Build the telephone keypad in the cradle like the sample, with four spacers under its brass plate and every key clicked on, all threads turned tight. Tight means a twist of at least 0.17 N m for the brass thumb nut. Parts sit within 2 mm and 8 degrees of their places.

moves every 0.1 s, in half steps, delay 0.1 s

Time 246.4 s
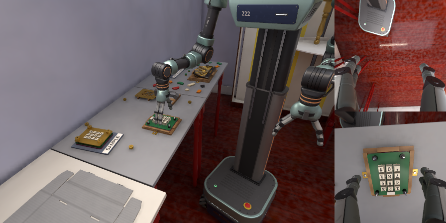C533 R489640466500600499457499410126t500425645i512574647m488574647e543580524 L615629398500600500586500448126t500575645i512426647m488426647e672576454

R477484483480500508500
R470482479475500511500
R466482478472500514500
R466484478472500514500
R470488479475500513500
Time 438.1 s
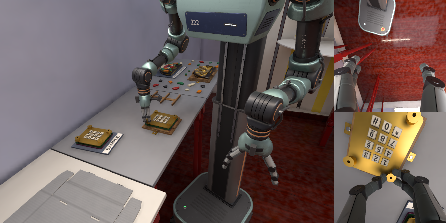C533 R467644464500600500491500400011t500485646i512512646m488514646e510565527 L557629359500600500585500448126t500575645i512426647m488426647e614576414

R498498500500612500500
R498498500500612502500
R498498500500612500500
R498498502500612500500
R498498502500610500500
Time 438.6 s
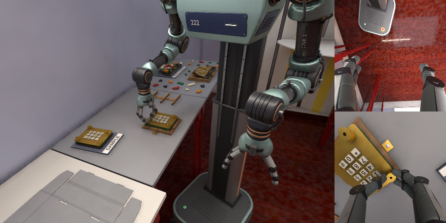C533 R467644464500600500408500460011t500485646i512512646m488513646e511565527 L557629359500600500585500448126t500575645i512426647m488426647e614576414

R498498502500612500500
R497498503500614500500
R497498503502612500500
R497498503502612500500
R499498504500614500500
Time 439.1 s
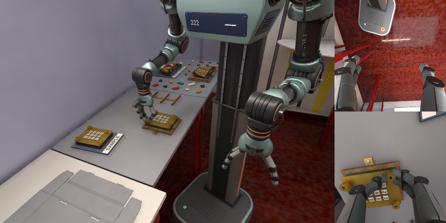C533 R466644464500600500421500561011t500485646i512512646m488513646e511566527 L557629359500600500585500448126t500575645i512426647m488426647e614576414

R499498504500612500500
R499498504502612500500
R501498504502614500500
R501498504500612500500
R501498504500580500500
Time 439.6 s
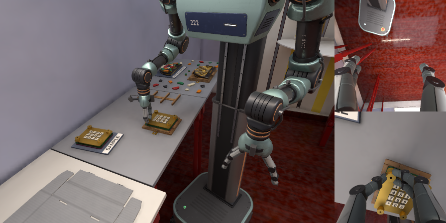C533 R466644464500600500515500599011t500485646i512512646m488513646e511566526 L557629359500600500585500448126t500575645i512426647m488426647e614576414

R502498502500536500500
hold
hold
hold
R502498502500498500500t500509496i500495498m500494497
R502496500500496500500t500502499i500499499m500498499
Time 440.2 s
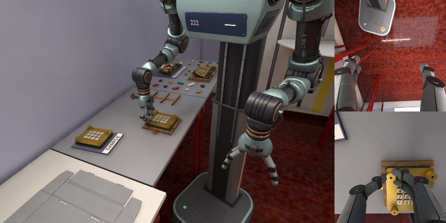C533 R466644464500600500539500592011t500485646i512512646m488513646e511565527 L557629359500600500585500448126t500575645i512426647m488426647e614576414

R502496500500492500500t500499500i500501500m500501500
R500496500500480500500t500498500i500502500m500502500
R500496500500444500500t500497500i500503500m500504500
R500496500500408500500t500497500i500504500m500504500
R500498500500392500500
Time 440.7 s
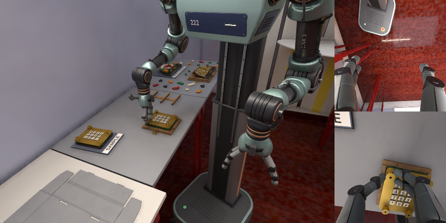C533 R466644464500600500509500600018t500481646i512515646m488516646e510565527 L557629359500600500585500448126t500575645i512426647m488426647e614576414

R500500500500388500500i500503500
R500500500500388500500
R502498500500390502500t500500499
R502498500500386502500i500501500
R502500500500388500500
